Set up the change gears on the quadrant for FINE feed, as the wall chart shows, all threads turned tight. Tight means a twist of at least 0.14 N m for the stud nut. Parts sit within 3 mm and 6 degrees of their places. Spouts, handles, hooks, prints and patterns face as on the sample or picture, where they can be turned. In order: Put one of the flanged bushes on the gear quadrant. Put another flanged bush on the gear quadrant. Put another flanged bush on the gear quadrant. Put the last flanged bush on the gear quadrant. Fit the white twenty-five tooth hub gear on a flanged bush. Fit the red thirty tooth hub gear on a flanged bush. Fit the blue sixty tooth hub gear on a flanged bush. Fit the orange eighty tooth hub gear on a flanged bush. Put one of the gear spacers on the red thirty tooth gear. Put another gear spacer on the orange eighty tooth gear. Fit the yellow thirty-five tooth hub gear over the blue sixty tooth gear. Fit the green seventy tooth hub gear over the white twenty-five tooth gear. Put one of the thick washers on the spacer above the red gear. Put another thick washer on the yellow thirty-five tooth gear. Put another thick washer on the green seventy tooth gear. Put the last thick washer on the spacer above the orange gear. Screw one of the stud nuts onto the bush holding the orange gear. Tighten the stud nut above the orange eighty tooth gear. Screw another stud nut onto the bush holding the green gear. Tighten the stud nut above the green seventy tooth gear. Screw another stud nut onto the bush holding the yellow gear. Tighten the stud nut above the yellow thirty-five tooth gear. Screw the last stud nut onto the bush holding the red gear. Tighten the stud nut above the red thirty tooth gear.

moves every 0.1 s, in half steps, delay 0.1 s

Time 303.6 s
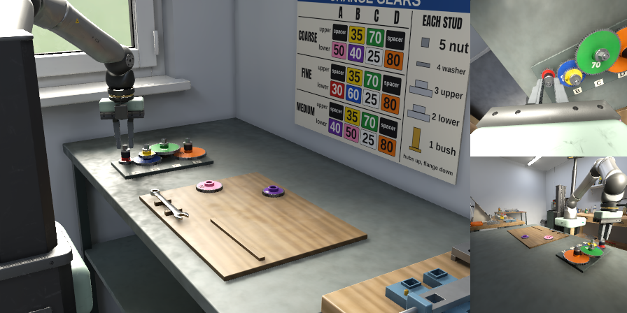C518 R427609610500600500599500513021e394509537

R502500499500440500500
R502500499500414500500
R500500500500400500500
R500500500500396500500
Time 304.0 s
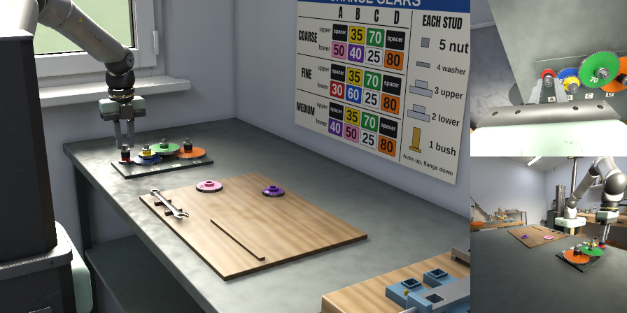C518 R427609610500600500579500561021e399507536

R500500500500396500500
R500500500500396500500
R500500500500394500500
R500500500501396502500
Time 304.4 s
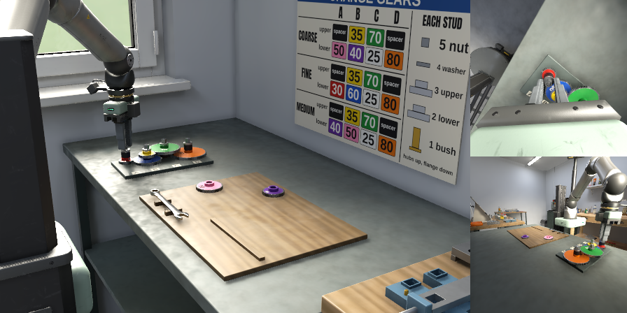C518 R427609610500600500511500599021e405505535

R500500500499396503500
R500500500498396501500
R500500500500394500500
R500500500500394500500
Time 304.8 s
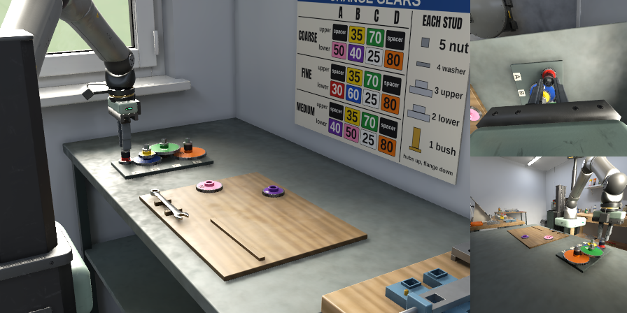C518 R427609610500600500436500577021e412504534

R500500500500396500500
R500500500500396500500
R500500500500396500500
R500502500500396500500
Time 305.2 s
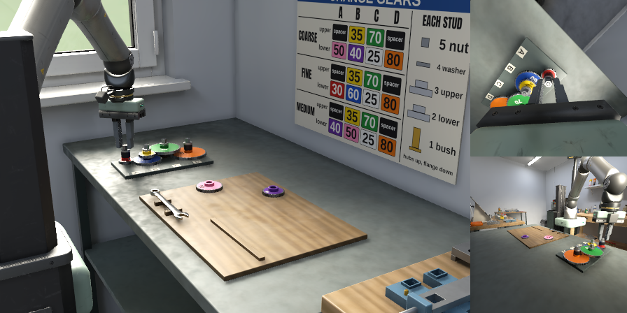C518 R427609610500600500400500507021e419504533

R500502500500396500500e540504496
R502500499500396500500
R502500499498396501500
R498500501498396501500
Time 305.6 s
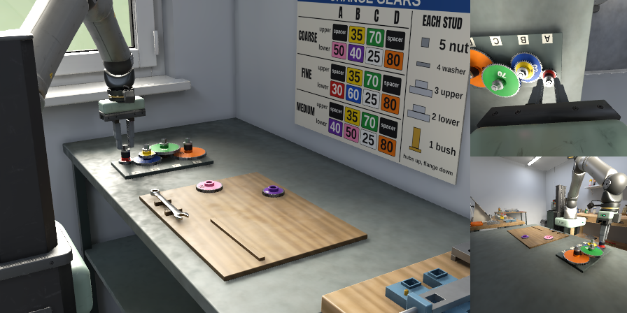C518 R427609610501600500426501433021e427505532

R498500501501396502500
R500500500501394502500
R502500499500396500500
R500500500500396500500
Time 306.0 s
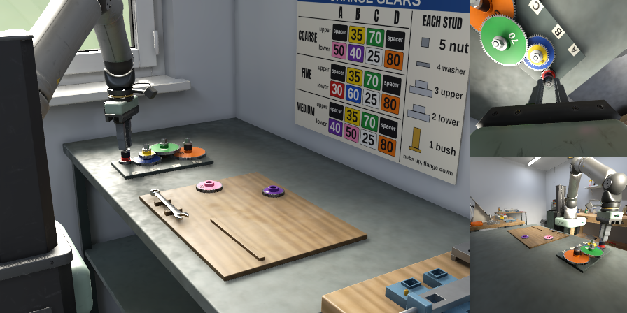C518 R427609610500600500497500400021e434507531

R500500500500406500500
R500500500500430500500
R500500500500456500500
R500500500500482500500
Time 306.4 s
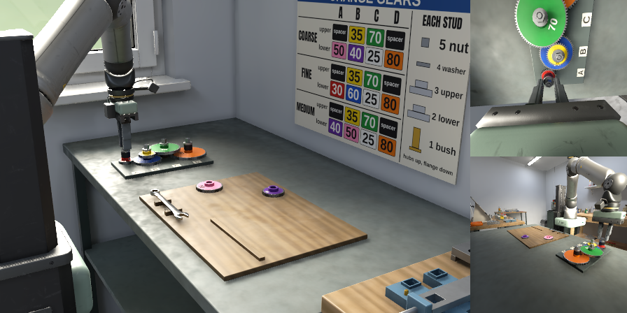C518 R427609610500600500556500417021e438509530

hold
hold
R500500500500500500500
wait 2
R500500500500500500479
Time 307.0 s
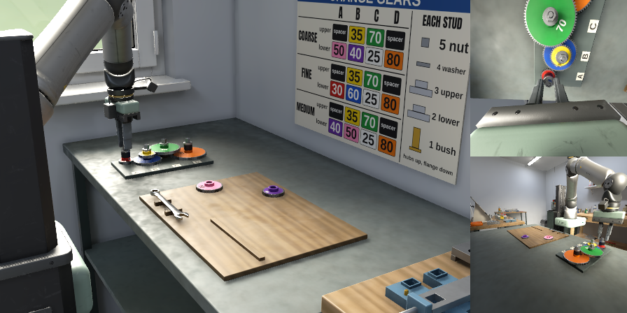C518 R427609610500600500560500420021e438509530

hold
hold
hold
R500500500501512502500
R500500500500534500500
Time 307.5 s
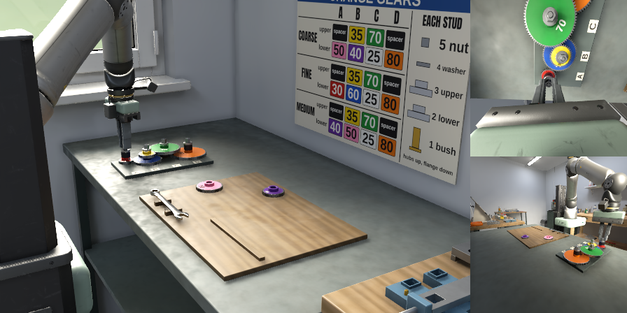C518 R427609610500600500559500419012e438509530

R500500500500560500500
R500500500500586500500
R500500500500600500500
R500500500499604498500e473492503
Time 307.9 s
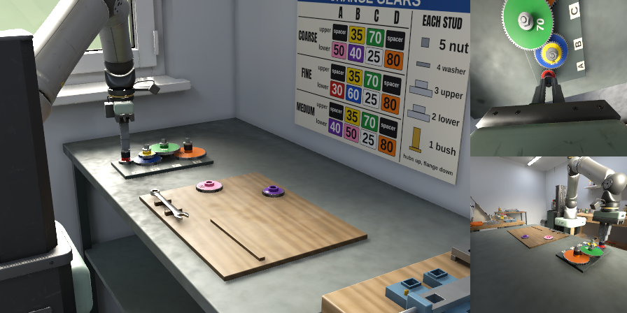C518 R427609610500600500510500400012e433507531

R500500500499604498500
R500500500500604500500
R500500500500606500500
R500500500500606500500
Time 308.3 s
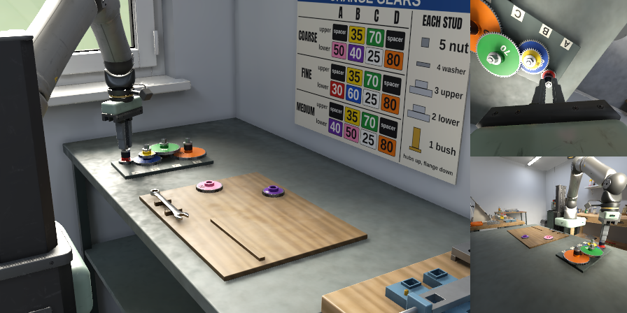C518 R427609610500600500435500424012e426505532

R500500500499604498500
R501500502499604498500
R501500502500604500500
R501500502500604500500
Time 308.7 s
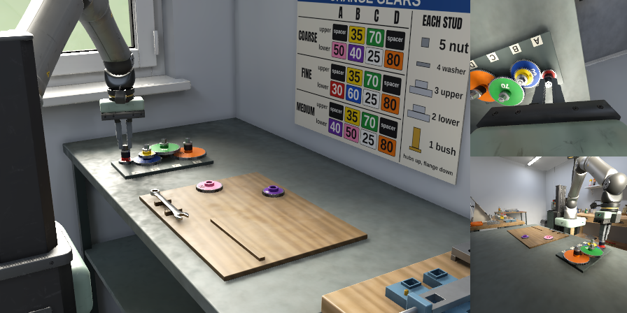C518 R427609610500600500400500494012e419504533

R501500502499606498500
R501500502499606498500
R501500502500604500500
R501500502502604499500
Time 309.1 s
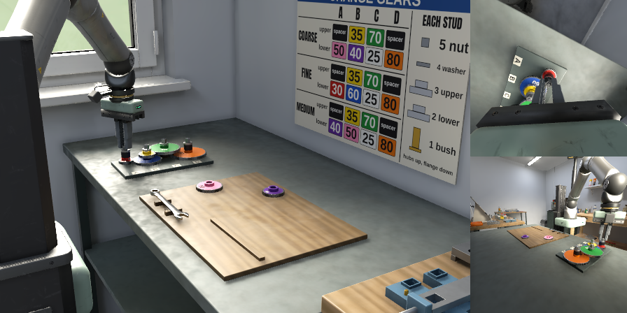C518 R427609610500600500427500568012e411504534

R501500502499604498500
R501500502499604498500e474504505
R501500502499606498500
R501500502499606498500
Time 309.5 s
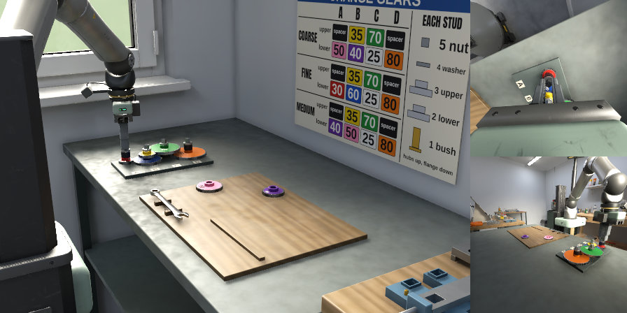C518 R427610610499600500499500600012e405505535

R500500500501596497500
R500500500502584499500
R500500500500572500500
R500500500500562500500
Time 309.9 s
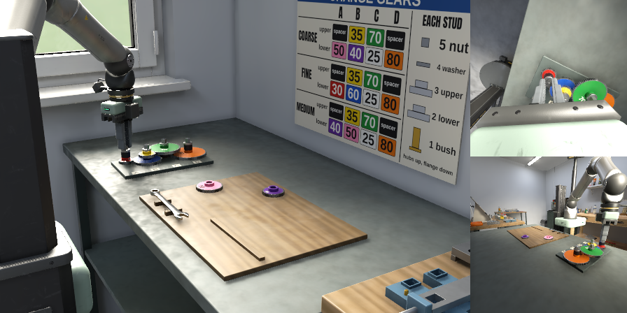C518 R427610610500600500563500577012e399507536

R500500500500552500500
R500500500500544500500
R500500500500536500500
R500500500499526498500
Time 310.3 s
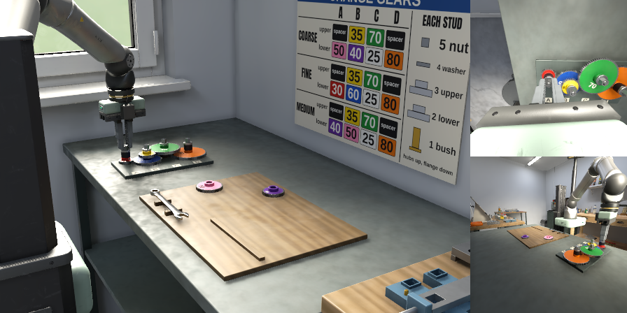C518 R427610610500600500587500550013e396508536

R502500499499518498500
hold
hold
hold
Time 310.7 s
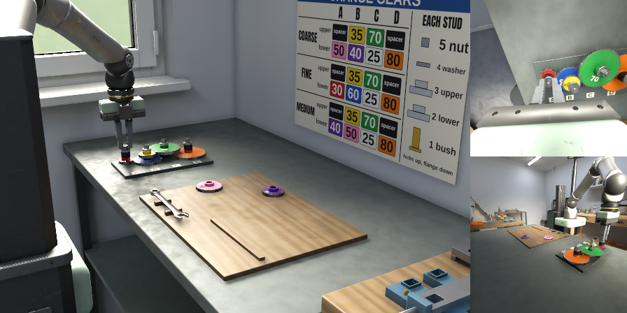C518 R427610610500600500591500541013e395508537

hold
hold
R502500499
hold
hold
R502500499500500500510
R502500499500500500509
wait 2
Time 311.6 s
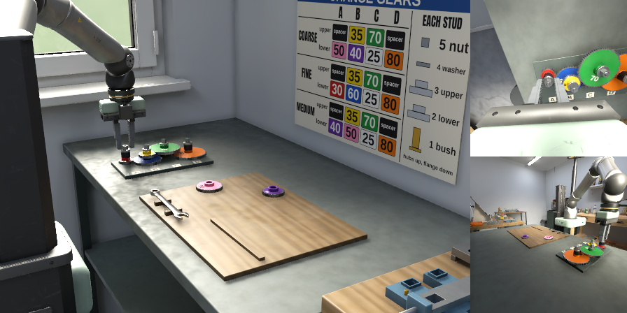C518 R428610610500600500591500541022e396508537

R500492500
R500478500
R498460496
R496442486
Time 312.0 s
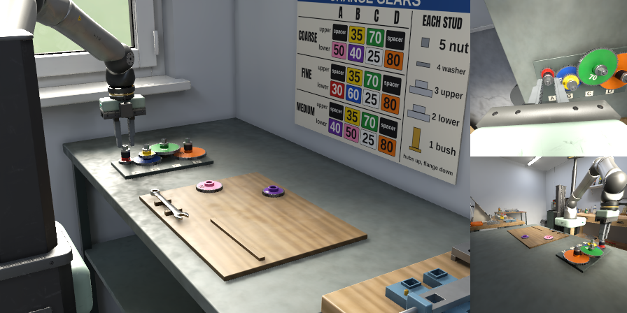C518 R427606610500600500591500541022e395506535

R496436471500500500540
R493448453498500501540
R491466449498500501534
R493482459
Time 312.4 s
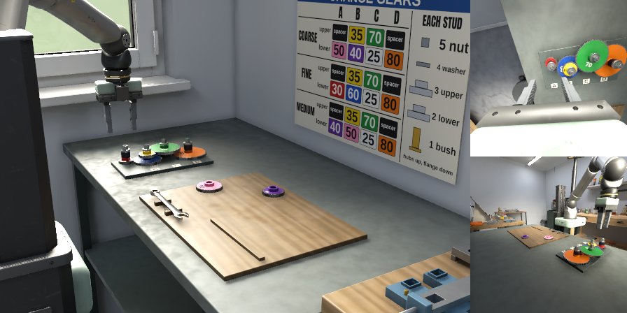C518 R426594602500600500591500541071e394496526

R498494475
R498498490500500500500
R499500498
hold
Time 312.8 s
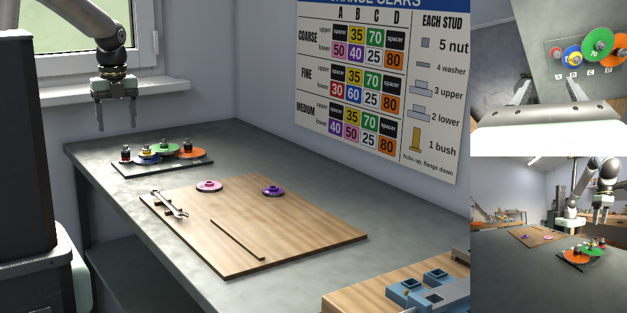C518 R425593597500600500591500540070e393493523

hold
hold
hold
hold
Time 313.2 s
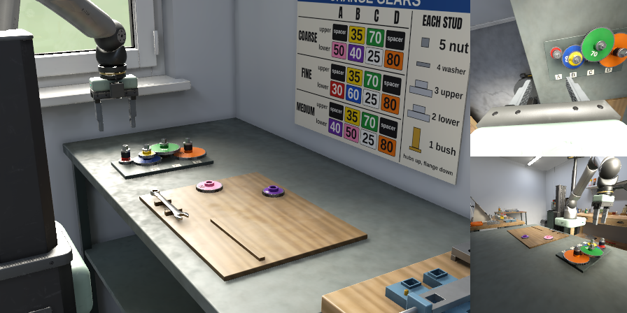C518 R425593597500600500591500540070e393493523

hold
hold
hold
hold
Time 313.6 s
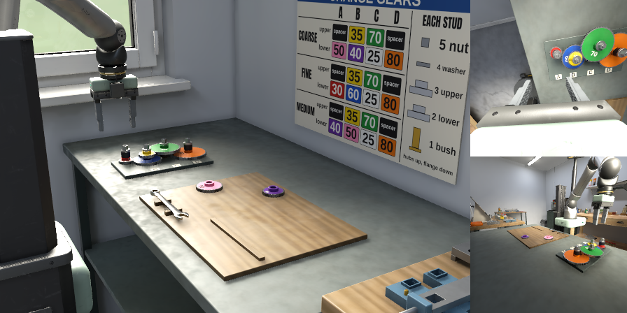C518 R425593597500600500591500540070e393493523

done
